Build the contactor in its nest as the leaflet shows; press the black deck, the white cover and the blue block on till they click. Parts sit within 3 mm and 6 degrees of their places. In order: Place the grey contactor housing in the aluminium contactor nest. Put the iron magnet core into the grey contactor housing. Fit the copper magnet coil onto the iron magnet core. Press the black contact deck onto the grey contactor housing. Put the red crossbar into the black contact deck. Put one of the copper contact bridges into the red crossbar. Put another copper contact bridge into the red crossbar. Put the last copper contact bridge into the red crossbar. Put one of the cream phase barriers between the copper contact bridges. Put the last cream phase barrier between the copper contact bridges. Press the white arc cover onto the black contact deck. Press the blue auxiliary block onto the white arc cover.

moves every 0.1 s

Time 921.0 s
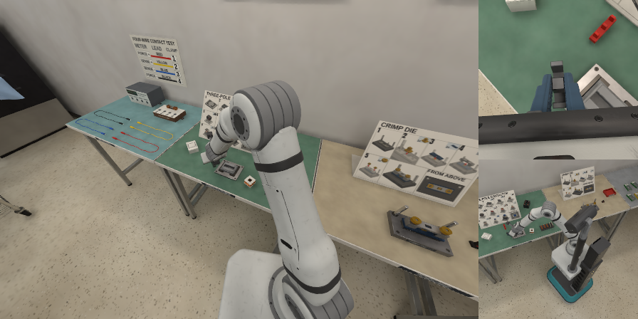C547 R465652396475580555590498544016e512537310 E509546

R506499499
hold
hold
hold
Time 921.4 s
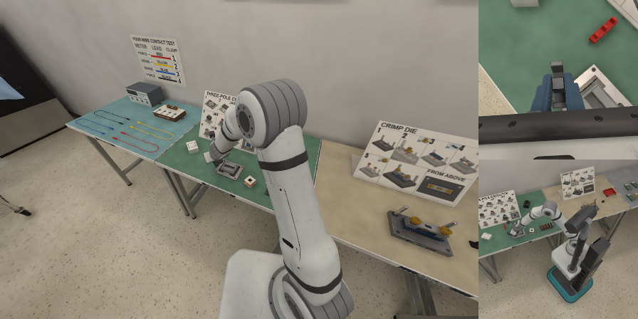C547 R467652395472580553588499548016e514536310 E509546

hold
R501499499500499500500
hold
hold
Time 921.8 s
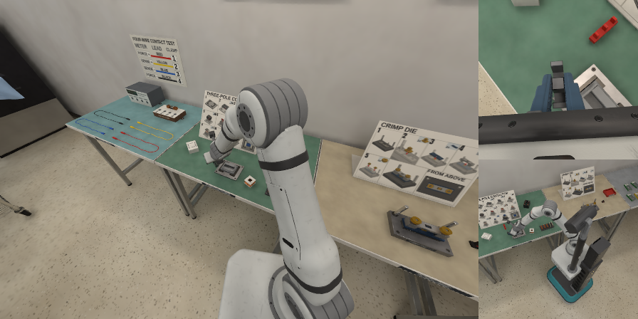C547 R467652395472580552587499549016e514536310 E509546

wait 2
R501498500501499500500
hold
R501498499
hold
